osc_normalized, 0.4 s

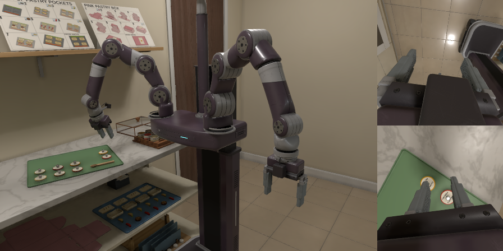R 240 -428 117, -39 -20 -90, -47 88 1, 42. L 173 528 97, 0 0 -100, 0 -100 0, 94. Base. Camera 885 858 542, -67 -69 -27, -71 71 -4

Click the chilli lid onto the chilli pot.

[0.613, -0.082, -0.005, 0.013, 0.002, 0.479, -0.06, 0.000, 0.000, 0.000, 0.000, 0.000, 0.000, -1.00, 0.000, 0.000, 0.000]
